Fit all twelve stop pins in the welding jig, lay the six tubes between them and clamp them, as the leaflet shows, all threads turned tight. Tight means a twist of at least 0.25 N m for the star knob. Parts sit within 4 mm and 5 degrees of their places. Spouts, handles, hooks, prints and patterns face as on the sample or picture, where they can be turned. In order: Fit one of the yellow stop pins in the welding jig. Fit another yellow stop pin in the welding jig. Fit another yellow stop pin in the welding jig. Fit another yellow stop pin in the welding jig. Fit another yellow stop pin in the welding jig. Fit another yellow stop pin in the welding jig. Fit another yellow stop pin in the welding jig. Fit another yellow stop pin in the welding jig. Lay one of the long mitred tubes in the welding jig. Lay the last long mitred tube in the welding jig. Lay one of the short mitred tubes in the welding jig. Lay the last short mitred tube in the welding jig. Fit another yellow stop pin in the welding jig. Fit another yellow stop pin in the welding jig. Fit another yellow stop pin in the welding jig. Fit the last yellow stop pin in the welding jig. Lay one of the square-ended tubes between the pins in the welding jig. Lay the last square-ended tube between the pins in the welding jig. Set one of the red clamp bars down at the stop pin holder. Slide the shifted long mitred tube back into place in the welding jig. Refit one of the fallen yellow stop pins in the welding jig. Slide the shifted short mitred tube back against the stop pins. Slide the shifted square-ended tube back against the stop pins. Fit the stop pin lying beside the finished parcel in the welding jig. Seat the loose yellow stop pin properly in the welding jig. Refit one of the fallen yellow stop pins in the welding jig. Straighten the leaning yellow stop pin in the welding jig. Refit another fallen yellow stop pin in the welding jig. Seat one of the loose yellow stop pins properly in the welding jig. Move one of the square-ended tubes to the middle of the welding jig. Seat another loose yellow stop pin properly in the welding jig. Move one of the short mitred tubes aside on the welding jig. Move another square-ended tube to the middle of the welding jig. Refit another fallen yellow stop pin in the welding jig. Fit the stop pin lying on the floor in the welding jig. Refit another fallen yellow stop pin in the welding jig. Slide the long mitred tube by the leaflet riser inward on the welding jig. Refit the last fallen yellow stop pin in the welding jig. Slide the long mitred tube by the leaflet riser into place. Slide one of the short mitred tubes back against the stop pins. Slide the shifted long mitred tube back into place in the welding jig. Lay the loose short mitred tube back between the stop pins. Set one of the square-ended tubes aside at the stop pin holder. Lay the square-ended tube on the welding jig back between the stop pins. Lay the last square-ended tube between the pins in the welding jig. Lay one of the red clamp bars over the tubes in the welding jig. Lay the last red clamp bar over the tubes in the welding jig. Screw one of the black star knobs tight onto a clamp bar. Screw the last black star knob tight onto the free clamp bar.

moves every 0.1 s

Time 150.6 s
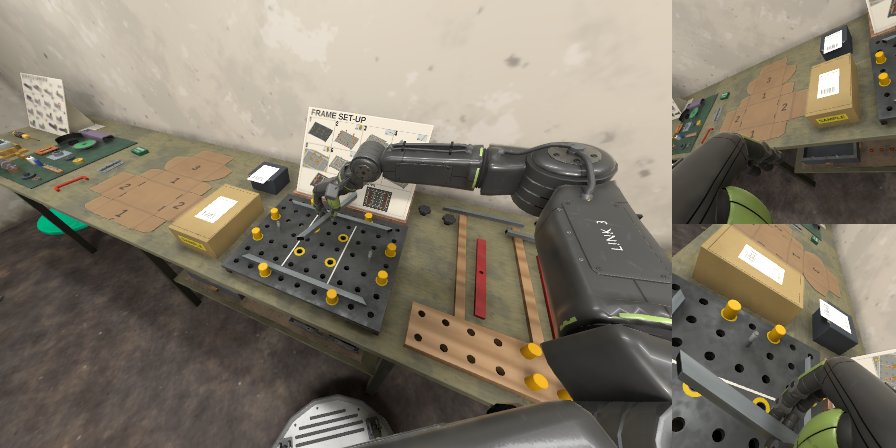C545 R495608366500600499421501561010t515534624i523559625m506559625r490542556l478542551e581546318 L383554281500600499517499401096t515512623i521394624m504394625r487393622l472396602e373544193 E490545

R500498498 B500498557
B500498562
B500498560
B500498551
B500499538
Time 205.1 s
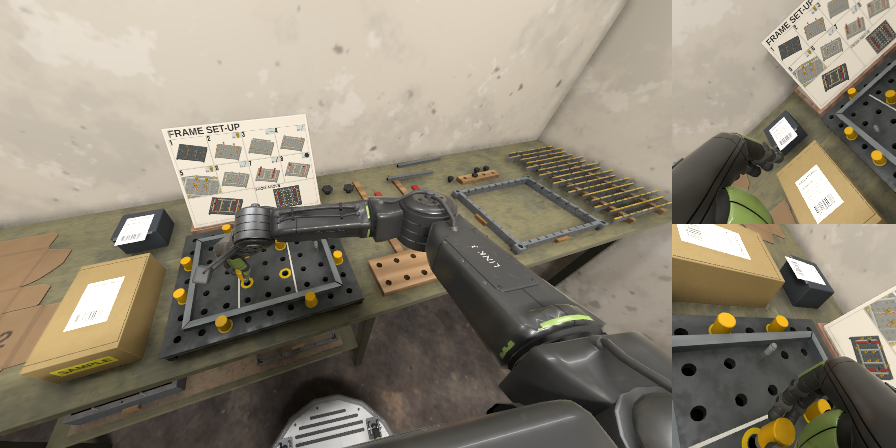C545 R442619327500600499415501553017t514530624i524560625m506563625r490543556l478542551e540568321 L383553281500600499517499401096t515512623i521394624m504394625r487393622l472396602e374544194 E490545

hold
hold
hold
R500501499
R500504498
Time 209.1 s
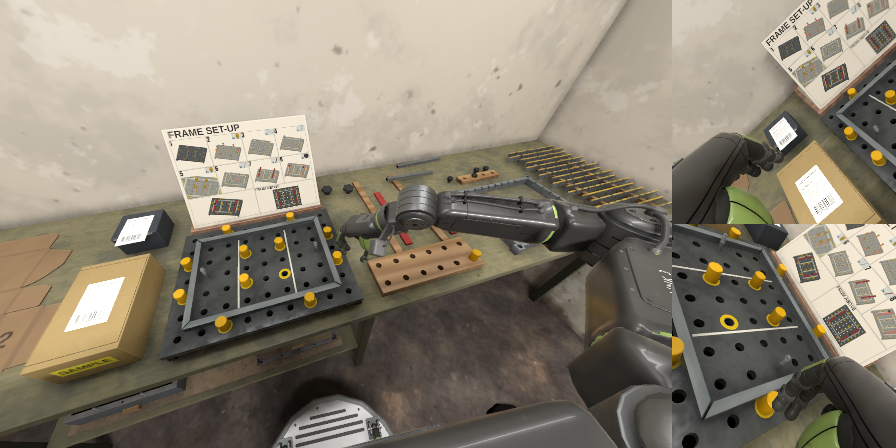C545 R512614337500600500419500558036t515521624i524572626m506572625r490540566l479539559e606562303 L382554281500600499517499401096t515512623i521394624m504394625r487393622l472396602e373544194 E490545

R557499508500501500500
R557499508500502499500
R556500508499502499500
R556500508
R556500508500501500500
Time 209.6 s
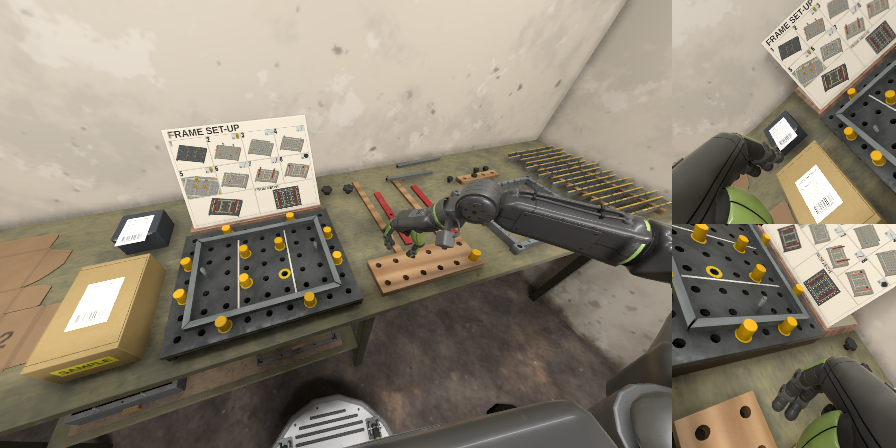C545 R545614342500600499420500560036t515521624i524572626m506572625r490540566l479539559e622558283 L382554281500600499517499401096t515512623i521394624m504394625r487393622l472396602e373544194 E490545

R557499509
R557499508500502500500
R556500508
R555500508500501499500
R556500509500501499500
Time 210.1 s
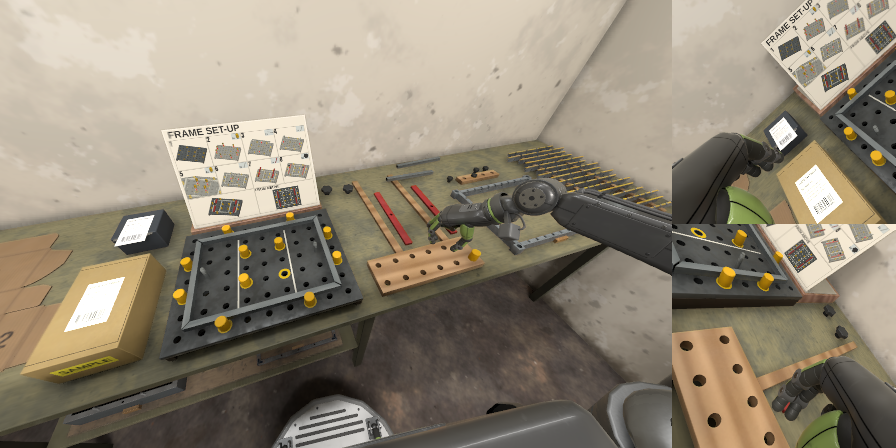C545 R572614346500600499422500563036t515521624i524572626m506572625r490540566l479539559e629556268 L382554281500600499517499401096t515512623i521394624m504394625r487393622l472396602e373544194 E490545

R556499509
R554501508500501500500
R551505507
R542512506500501499500
R528521504500501499500
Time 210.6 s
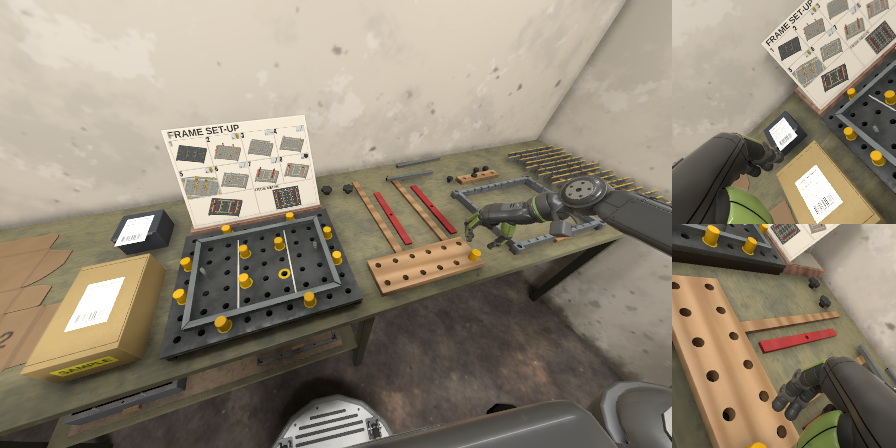C545 R601617350500600499423500564036t515521624i524572626m506572625r490540566l479539559e630555264 L382554281500600499517499401096t515512623i521394624m504394625r487393622l472396602e373544194 E490545

R514527502
R505527501
R501523501
R499520500
R499514499
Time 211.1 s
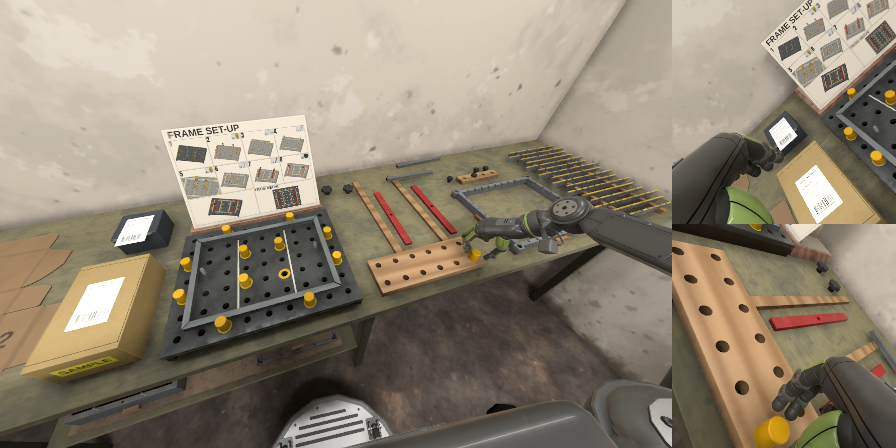C545 R603630350500600499424500565036t515521624i524572626m506572625r490540566l479539559e629557267 L382554281500600499517499401096t515512623i521394624m504394625r487393622l472396602e373544194 E490545

hold
R500500500
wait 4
R498500500
hold
hold
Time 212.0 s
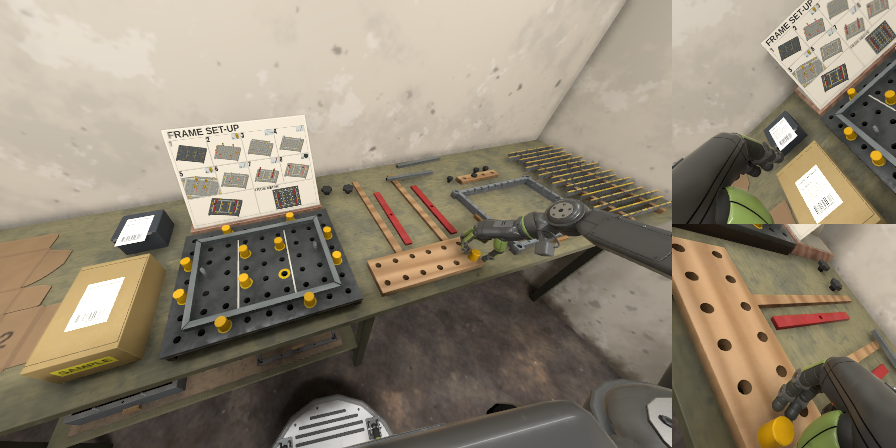C545 R603631350500600499424500565036t515521624i524572626m506572625r490540566l479539559e629558267 L382554281500600499517499401096t515512623i521394624m504394625r487393622l472396602e373544194 E490545

hold
Rt500510500i500489500m500489500
Rt500512500i500487500m500488500
Rt500511500m500489500
Rt501503499i499498499m500499499
R500499500t501509497i499497498m500497497r500500498l500501498
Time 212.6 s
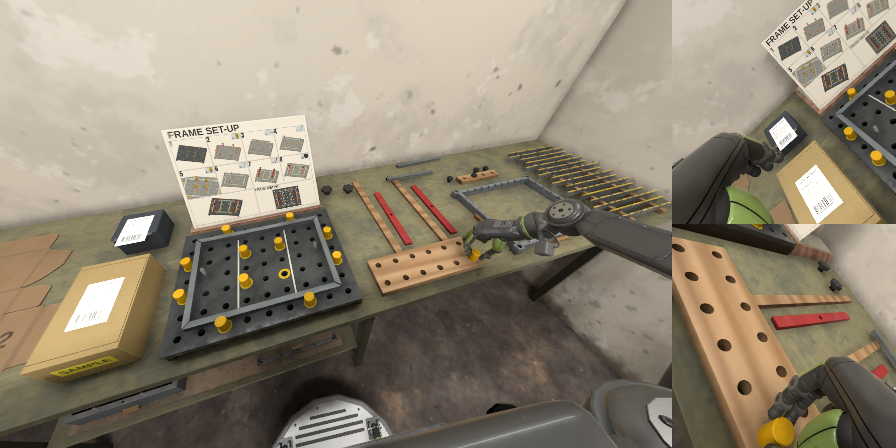C545 R603631350500600500424500565019t515529625i524562626m507563626r490540566l479539559e629558267 L382554281500600499517499401096t515512623i521394624m504394625r487393622l472396602e373544194 E490545

Rt502516495i498495497m499494496r500500497l501500497
R500495500i499493498m499493497l501501497
R499487500t501516495i499492498m499491497r500500497l501501498
R499476500i499491498m500491497r500500497l501500498
R499465500l500500498
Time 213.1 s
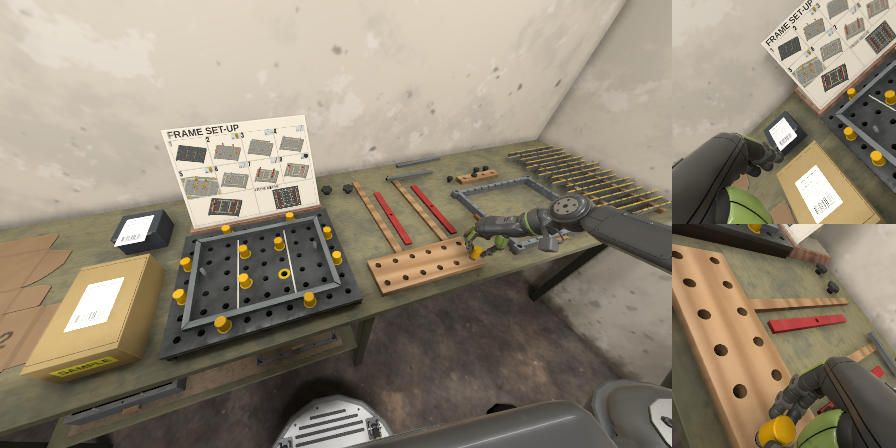C545 R603626350500600499424500564017t515531624i524562625m506563625r490540562l479540556e629557266 L382554281500600499517499401096t515512623i521394624m504394625r487393622l472396602e373544194 E490545

R496459500r500500497l500500498
R490458499
R478463497r500500497l500501498
R464473495
R452484494500499500500
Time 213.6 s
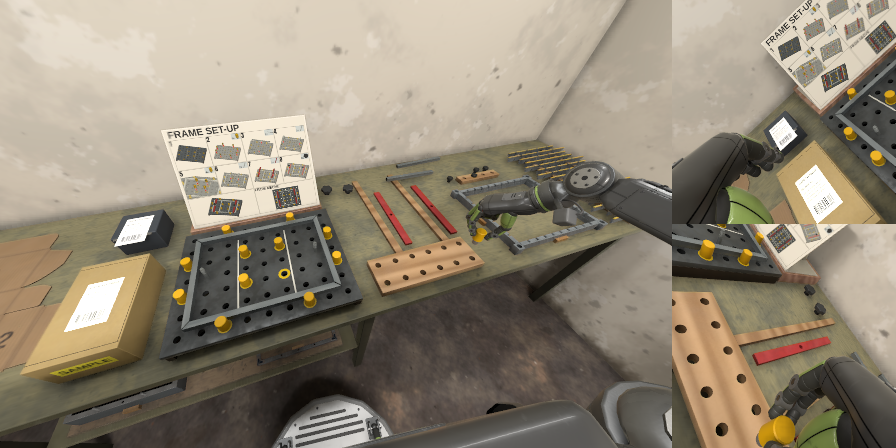C545 R594608349500600500424500565017t515531624i524562625m506563625r491540558l479541553e630554264 L382554281500600499517499401096t515512623i521394624m504394625r487393622l472396602e373544194 E490545

R446493494r499501499l500501498
R444498494
R444500493500499501500
R444499493t500515495r500501499
R444499493500499500500
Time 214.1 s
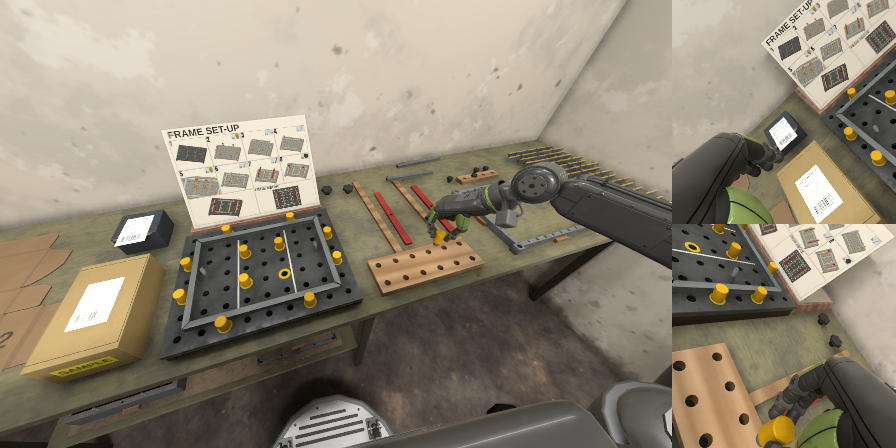C545 R564606346500600500422500563017t515531624i524562625m506563625r490541557l478542551e628557271 L382554281500600499517499401096t515512623i521394624m504394625r487393622l472396602e373544194 E490545

R445499494e487504530
R445499494500499501500r500502499
R444498493
R445499492
R445499493
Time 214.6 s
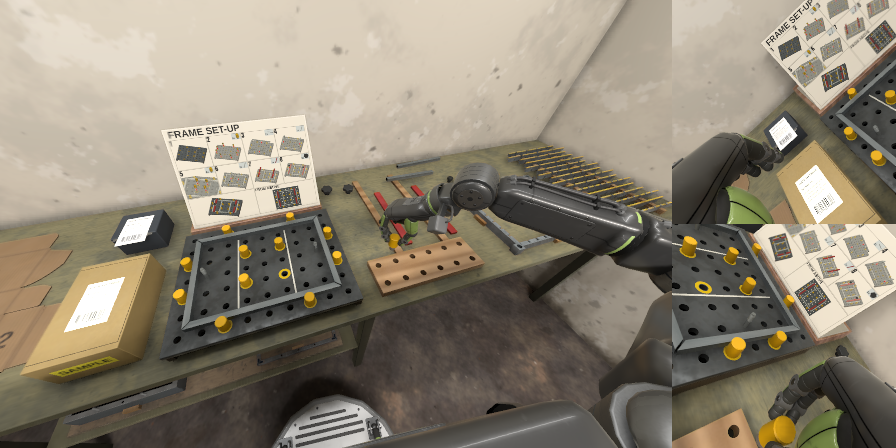C545 R535606342500600499422500562017t514531624i524562625m506563625r490543556l478542551e619560289 L382554281500600499517499401096t515512623i521394624m504394625r487393622l472396602e373544194 E490545

R445499493500499500500
R445499493e464503538
R445498493
R445498493500499501500
R445499493
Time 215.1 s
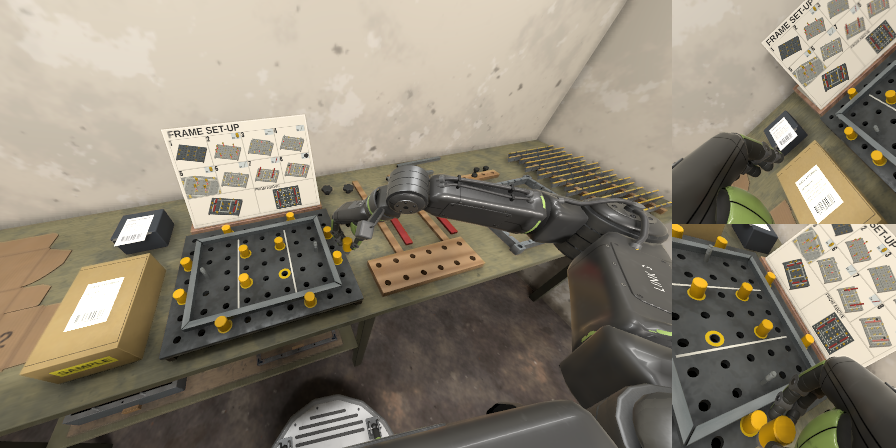C545 R505606339500600499421501561017t514531624i524562625m506563625r490543556l478542551e599563308 L382554281500600499517499401096t515512623i521394624m504394625r487393622l472396602e373544194 E490545

R446499493
R445499492501499500500
R446499492
R447501493e449501515
R455508494e455502510
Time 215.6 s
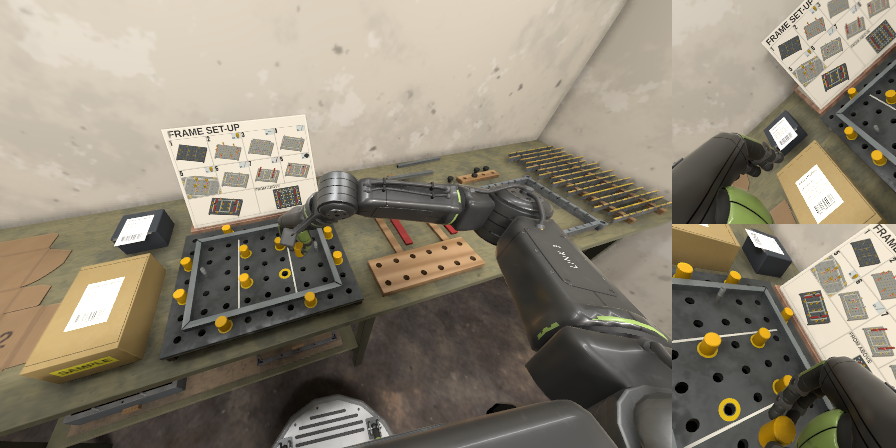C545 R475607336500600499420501560017t514531624i524562625m506563625r490543556l478542551e572565320 L383554281500600499517499401096t515512623i521394624m504394625r487393622l472396602e374544193 E490545

R468521495500499501500
R483528497
R494524498
R500516499
R501507499
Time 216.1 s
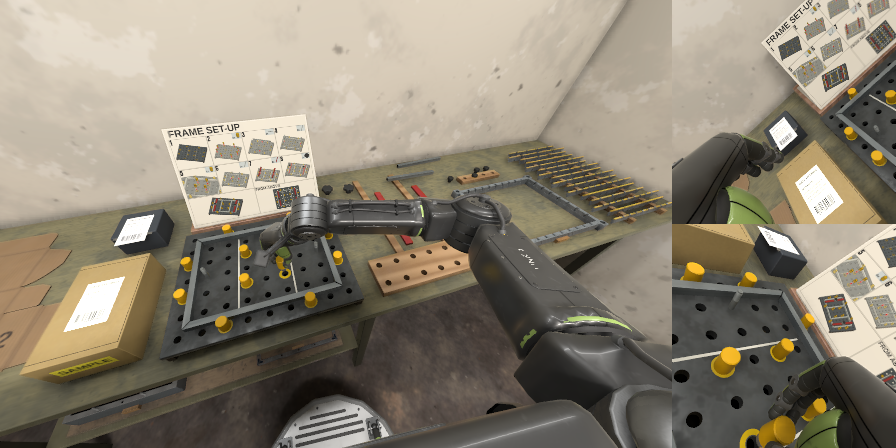C545 R466618334500600499419500559017t514531624i524562625m506563625r490543556l478542551e563571321 L383554281500600499517499401096t515512623i521394624m504394625r487393622l472396602e374544194 E490545

R501501499
hold
hold
hold
hold
R503498499
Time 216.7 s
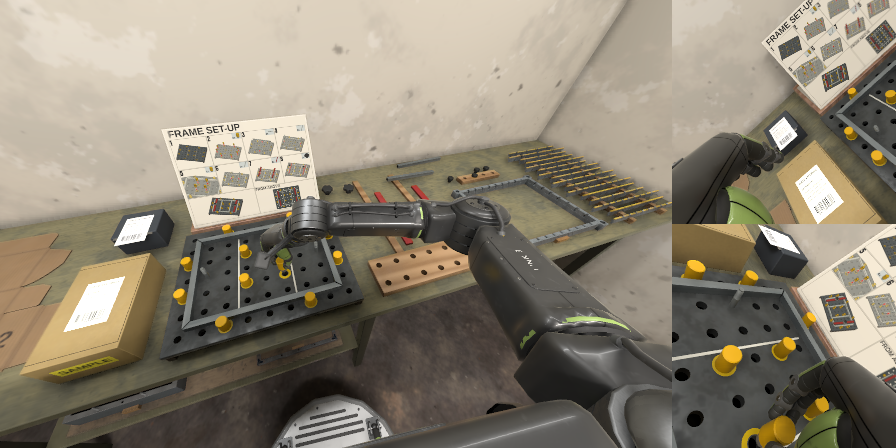C545 R466619334499600499419500559017t514531624i524562625m506563625r490543556l478542551e563572321 L383554281500600499517499401096t515512623i521394624m504394625r487393622l472396602e374544194 E490545

hold
R502498499
hold
hold
R501502499
R501505498
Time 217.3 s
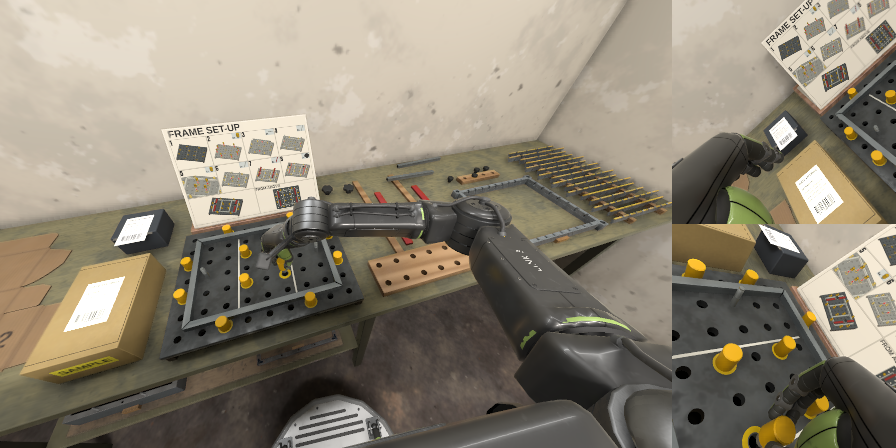C545 R466620334500600499419500559017t514531624i524562625m506563625r490543556l478542551e564572320 L383554281500600499517499401096t515512623i521394624m504394625r487393622l472396602e374544194 E490545

R501507498
R500506499
R500507499
R501508499
R501509499
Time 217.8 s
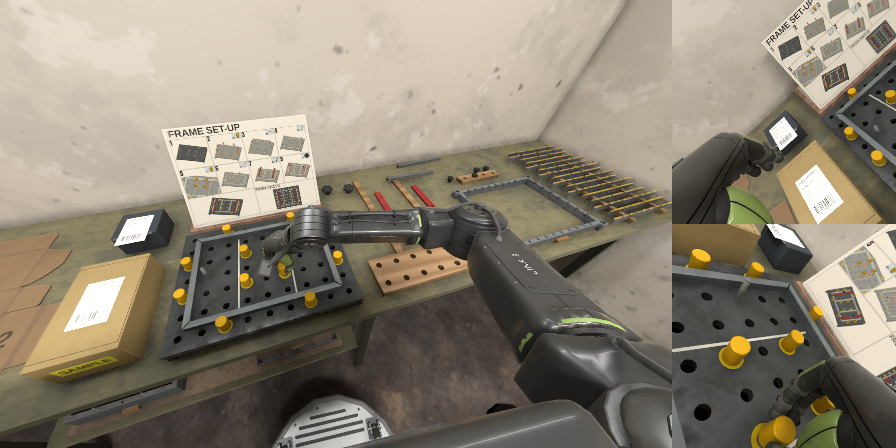C545 R466624334499600499419500559017t514531624i524562625m506563625r490543556l478542551e563575320 L383554281500600499517499401096t515512623i521394624m504394625r487393622l472396602e374544194 E490545

R502508499
R501505499
hold
hold
hold
Rt500508498i499496499m500496498
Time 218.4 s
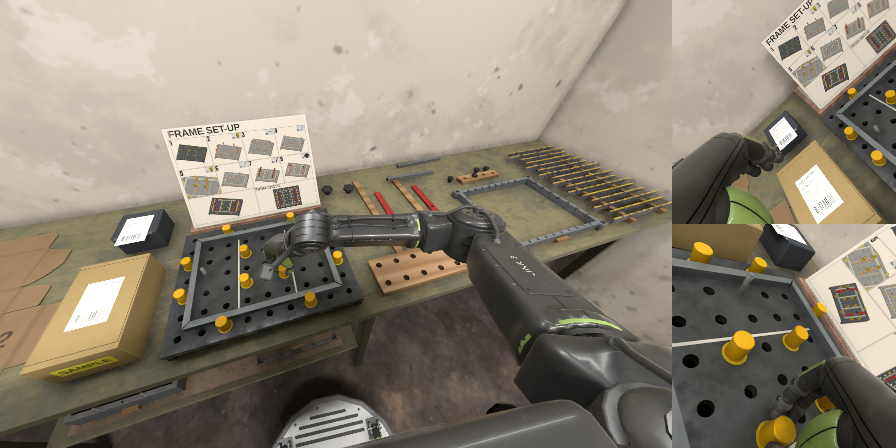C545 R466627334499600499419500559017t514531624i524562625m506563625r490543556l478542551e563576319 L383554281500600499517499401096t515512623i521394624m504394625r487393622l472396602e374544194 E490545

Rt501500500i500499500m500499500
Rt500498500i500502500m500502500
Rt500496500i500504500m500504500
Rt500495500i500508500m500506500r500499502l500499501
Rt500495500m500505500r500497503l500498505
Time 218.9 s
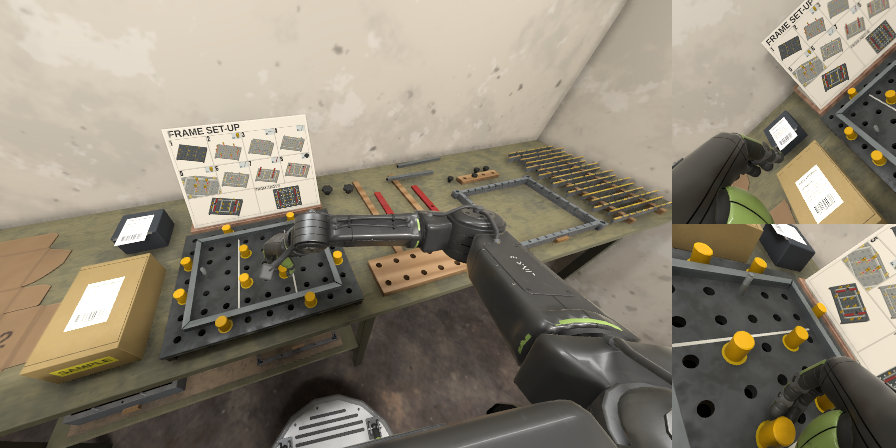C545 R466626334499600499419500559028t514525624i524568626m506568625r490542557l478541551e563576319 L383554281500600499517499401096t515512623i521394624m504394625r487393622l472396602e374544194 E490545

Rt501498500r500499505l500499504
Rr500499503l501498504
R501495499r500501505l501499504
R501488499r500499505l501499504
R501478500r500499505
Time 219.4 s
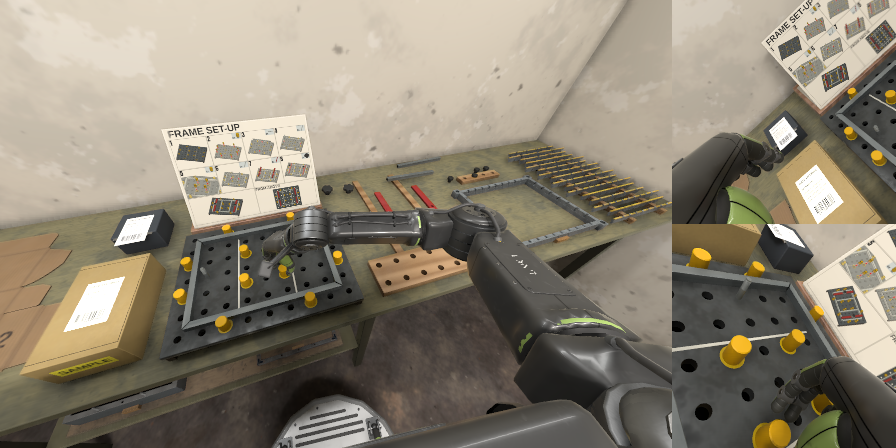C545 R466623334499600499419500559031t515524624i524570626m506570625r490541564l479539558e563575320 L383554281500600499517499401096t515512623i521394624m504394625r487393622l472396602e374544194 E490545

R502467500e499479505
R501465499l500500501
R501472499
R501484499
R501492500
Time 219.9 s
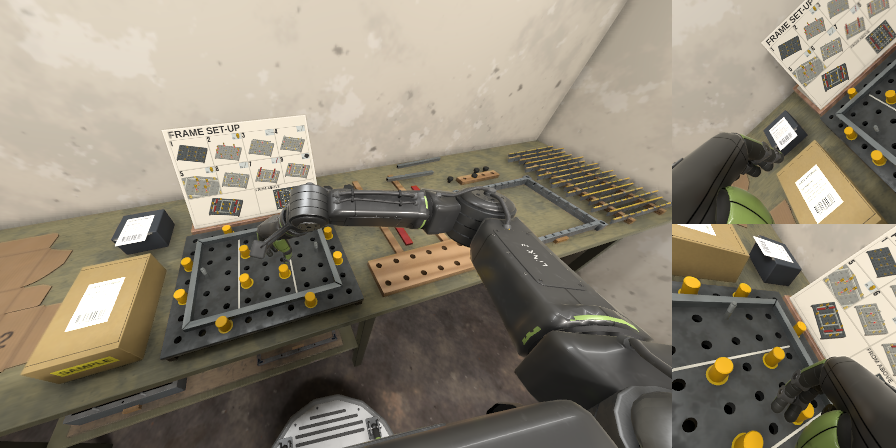C545 R466611334499600499419500559031t515524624i524570626m506570625r490540566l479539559e563568322 L383554281500600499517499401096t515512623i521394624m504394625r487393622l472396602e374544194 E490545

hold
R501499499
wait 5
B499499502
R501499499 B497494507
B495488514
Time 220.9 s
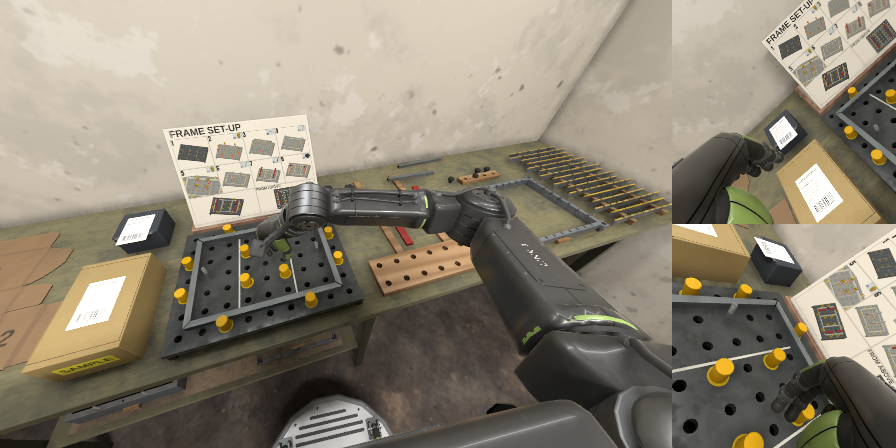C545 R466611334500600499419500559031t515524624i524570626m506570625r490540566l479539559e564567321 L383554281501600499517499401096t515512623i521394624m504394625r487393622l472396602e374544193 E490545

B492481522
B489475530
B486468537
B484463544
B481457551
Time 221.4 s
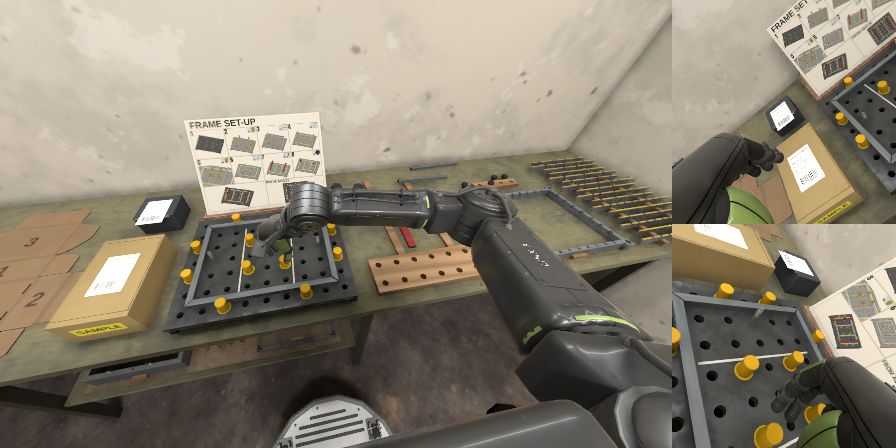C545 R467611334500600499419500559031t515524624i524570626m506570625r490540566l479539559e565567322 L384554281501600499517499401096t515512623i521394624m504394625r487393622l472396602e377544190 E490545

B480452556
B479447562
B478444566
B476441570
B475437574
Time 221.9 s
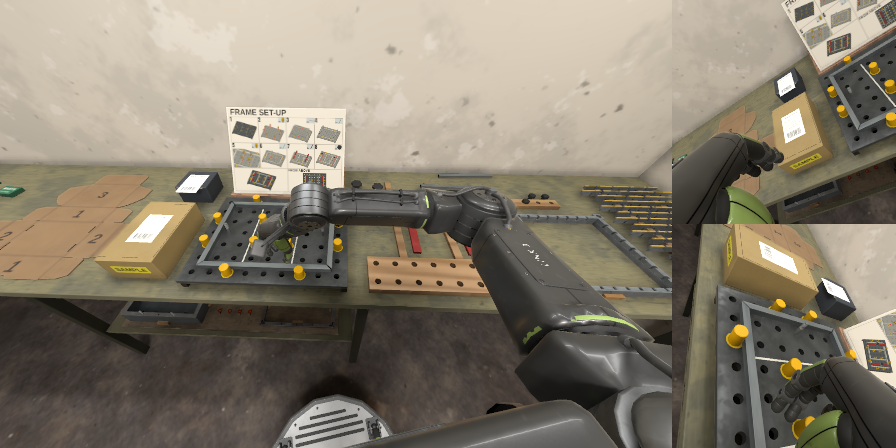C545 R466611334500600499419500559031t515524624i524570626m506570625r490540566l479539559e564567322 L383554281500600499517499401096t515512623i521394624m504394625r487393622l472396602e374544194 E490545

B474434578
R502499499 B474433578
B473432580
B473431581
B473432580
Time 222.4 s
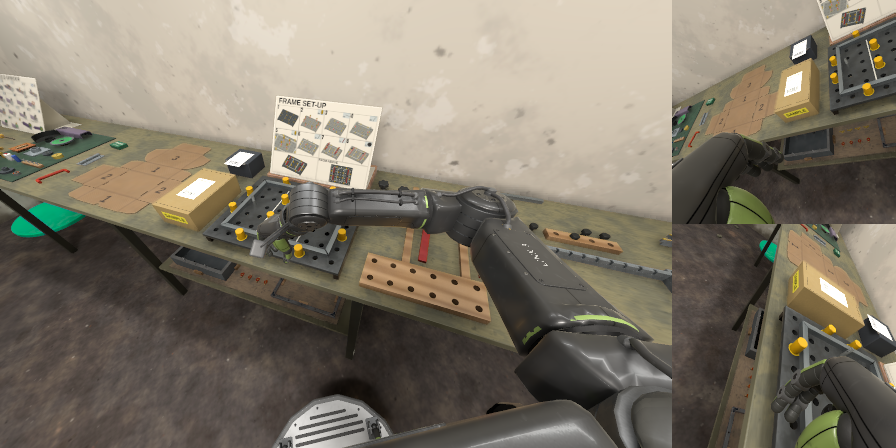C545 R466611334500600499419500559031t515524624i524570626m506570625r490540566l479539559e564567322 L383554281501600499517499401096t515512623i521394624m504394625r487393622l472396602e374544194 E490545

B474433578
B474434578
B475436575
B476440570
B477443566
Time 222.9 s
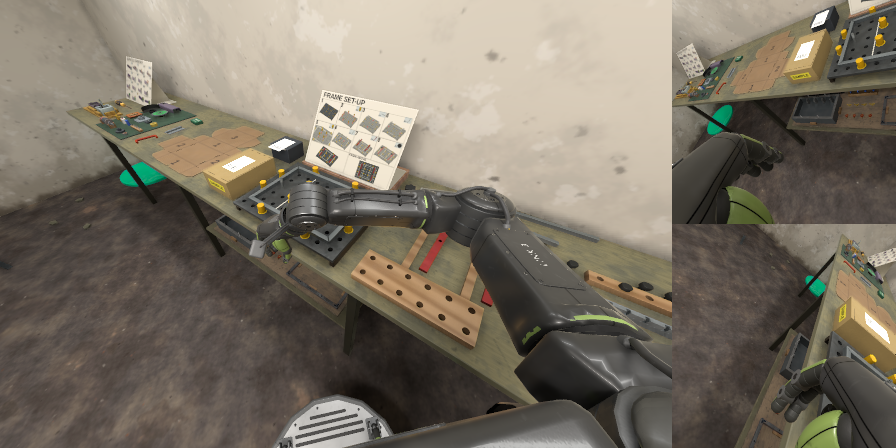C545 R466611334499600499419500559031t515524624i524570626m506570625r490540566l479539559e563567322 L383554281500600499517499401096t515512623i521394624m504394625r487393622l472396602e373544194 E490545

B479448562
B481453557
B482457551
B484462545
B486468538
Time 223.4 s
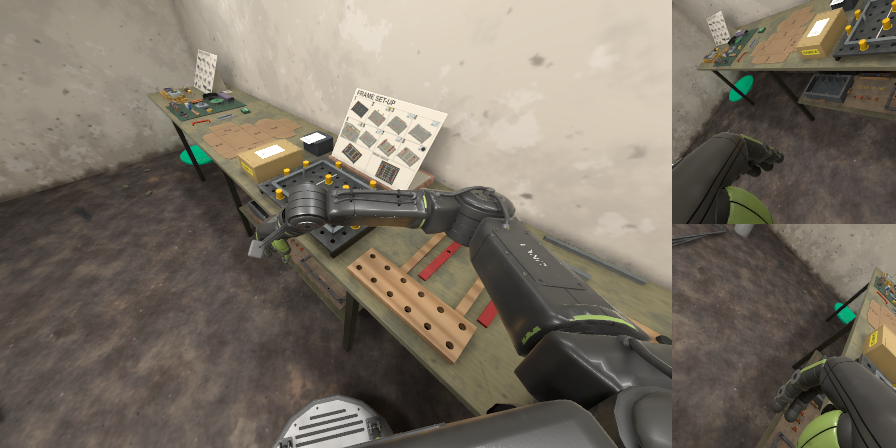C545 R465611334499600499419500559031t515524624i524570626m506570625r490540566l479539559e562567322 L382554281500600499517499401096t515512623i521394624m504394625r487393622l472396602e373544194 E490545

B488474531
B491480523
B494487516
B497494508
hold
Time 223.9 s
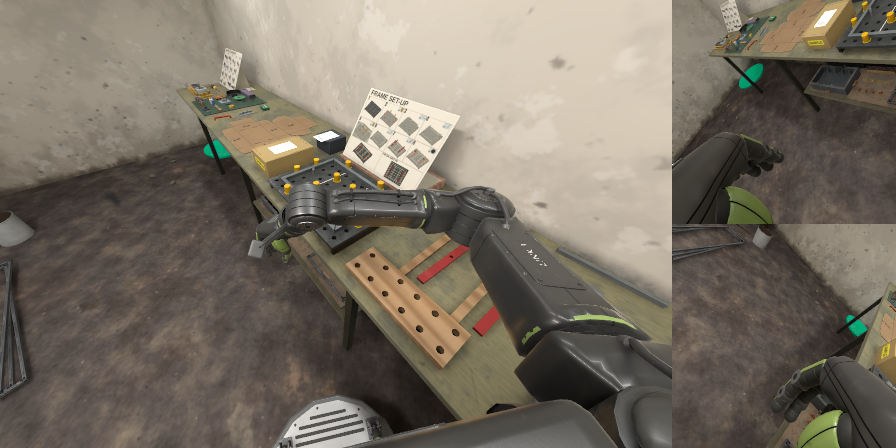C545 R465611334499600499419500559031t515524624i524570626m506570625r490540566l479539559e562567322 L382554281500600499517499401096t515512623i521394624m504394625r487393622l472396602e373544194 E490545

hold
hold
hold
hold
R511499500500502500500i499499500m500499500
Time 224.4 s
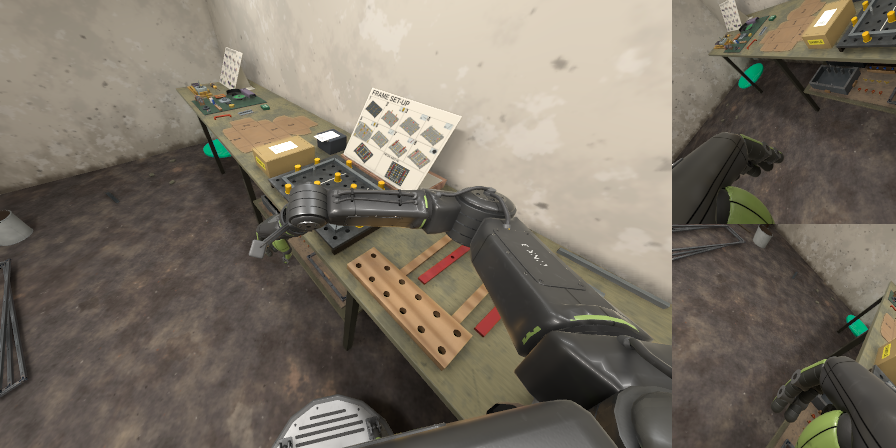C545 R466611334500600499419500559031t515524624i524570626m506570625r490540566l479539559e563567321 L383554281500600499517499401096t515512623i521394624m504394625r487393622l472396602e374544194 E490545

R520500502500504501500t500504499i499496499m500497499
R535501504501508501500t500503501i500496500m500497500
R548501506501510501500t500504499i500497499m500498499
R556502507501512501500t501510498i500495499m500495499r500500497l500501498
R558502507501512501500t500499500i500500501m500499500r499500500l501500500e549498482
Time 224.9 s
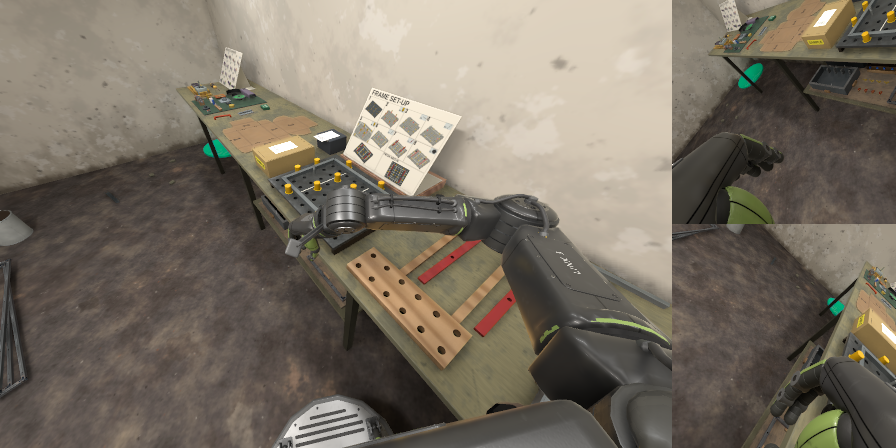C545 R485612337498600501429498571022t515529623i524566625m506567624r490540566l479539559e581569317 L383554281501600499517499401096t515512623i521394624m504394625r487393622l472396602e374544194 E490545

R557501506501512501500t500497501i500501501r500500501l500500501e546495479
R556502507501512500500l500500501 L500499499
R557502507501512500500
R558502507501512500500
R557502507501513501500
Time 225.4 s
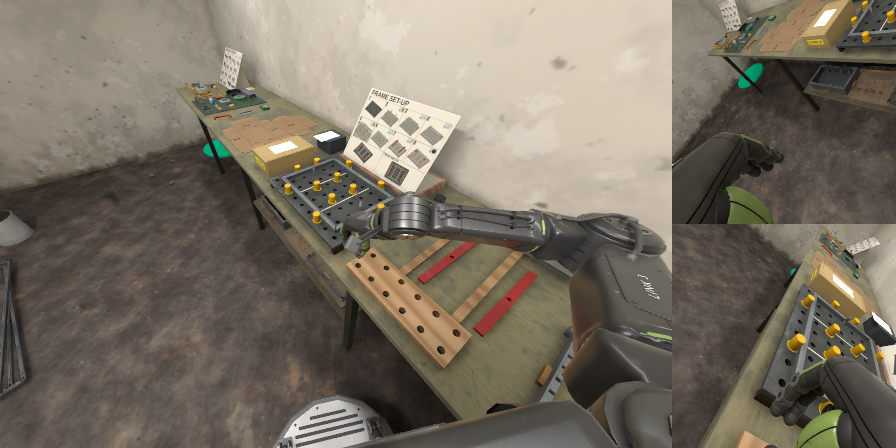C545 R515613341497600503447496585025t515527624i524566626m506566625r490540566l478539559e606567302 L382554281501600499517499401096t515512623i521394624m504394625r487393622l472396602e374544193 E490545

R557502507501513501500
R557502507501512500500
R557503506501512500500
R556503506501512500500
R557502505501513500500
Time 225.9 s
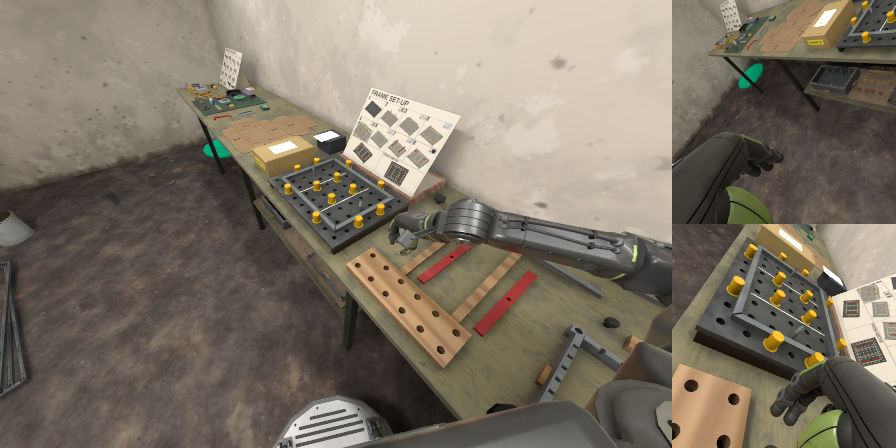C545 R545615344497600506468493594025t515527624i524566626m506566625r490540566l478539559e623563282 L382554281500600499517499401096t515512623i521394624m504394625r487393622l472396602e373544194 E490545

R557502504501513500500
R557502504502513500500
R557502504502512500500
R557503503501512500500
R556503502501513500500
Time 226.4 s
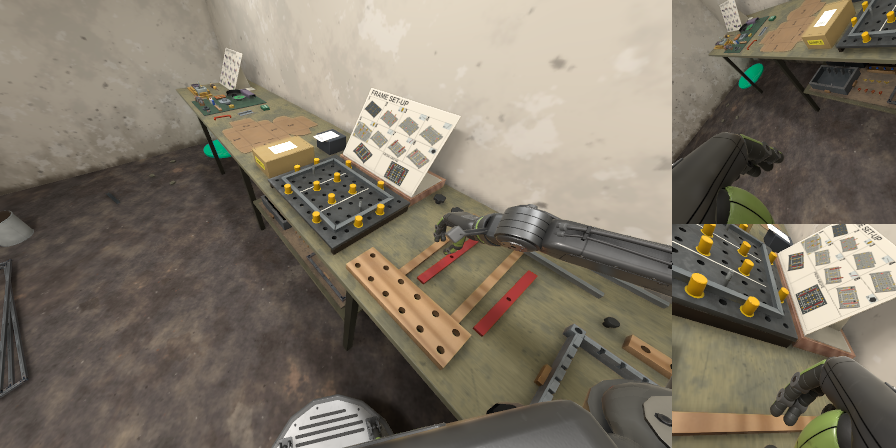C545 R576616346499600509491491599025t515527624i524566626m506566625r490540566l478539559e630555263 L382554281500600499517499401096t515512623i521394624m504394625r487393622l472396602e373544194 E490545

R556503501501513500500
R556502500502513500500e505491476
R557502499502513500500
R556502499502513500500
R557503498501513499500
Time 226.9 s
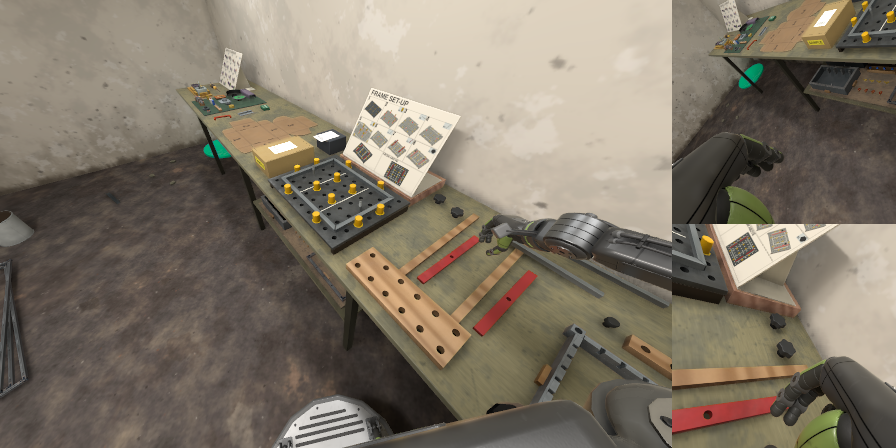C545 R606618346501599512515488598025t515527624i524566626m506566625r490540566l478539559e632549250 L382554281500600499517499401096t515512623i521394624m504394625r487393622l472396602e373544194 E490545

R556503498501513499500
R556503497501514499500
R556502497501514499500
R555502496502513499500
R556503495502513499500
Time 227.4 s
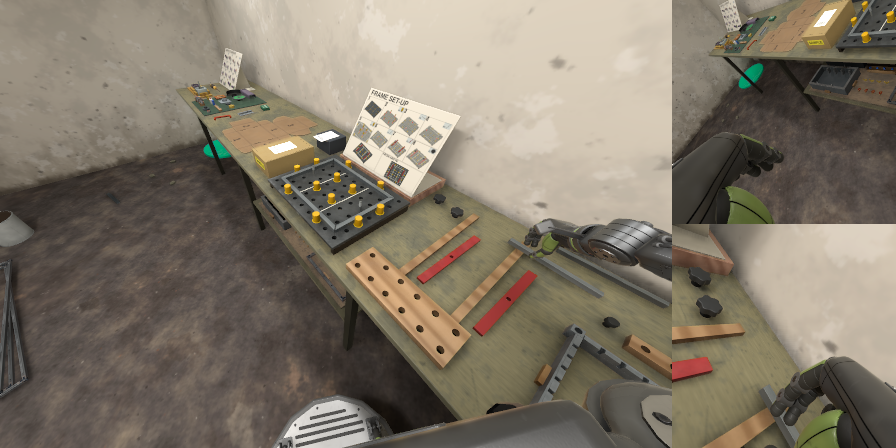C545 R634619345505599513536486592025t515527624i524566626m506566625r490540566l478539559e632546245 L382554281500600499517499401096t515512623i521394624m504394625r487393622l472396602e373544194 E490545

R556503494501513499500e500502498
R555502494501514499500e500503500
R555502495501514499500e500503503
R555502495501513499500e500503508
R555502495501513499500e500506511
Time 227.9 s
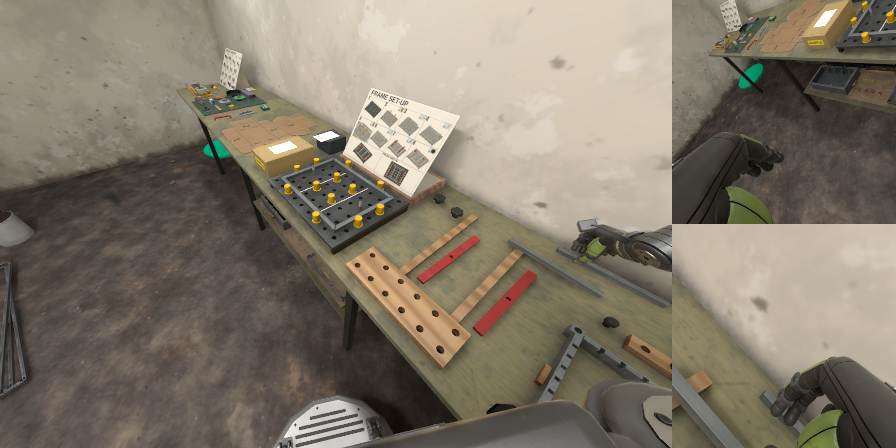C545 R667621341510599514559483579025t515527624i524567626m506566625r490540566l478539559e632548247 L382554281500600499517499401096t515512623i521394624m504394625r487393622l472396602e373544194 E490545

R554504494501513498500
R552505495501513498500
R546511496501512498500
R539517497501510498500
R525519498500506499500
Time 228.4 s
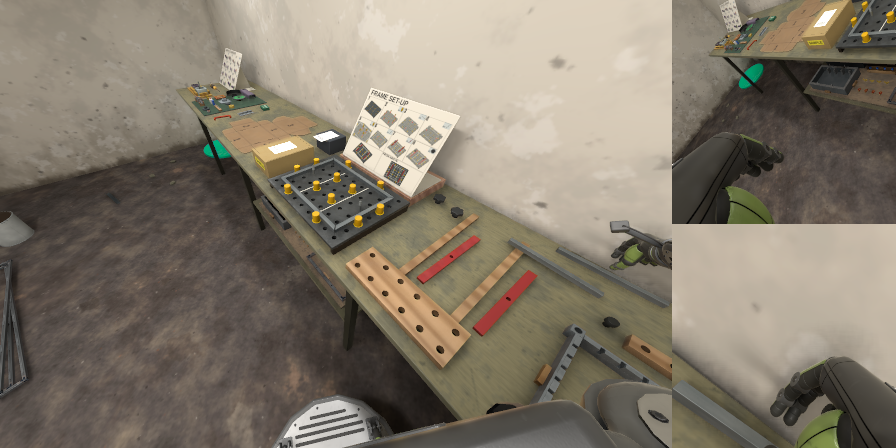C545 R693626338515598513575480563025t515527624i524567626m506566625r490540566l478539559e631553257 L382554281500600499517499401096t515512623i521394624m504394625r487393622l472396602e373544194 E490545

R512517499500503499500
R503511500
hold
hold
hold
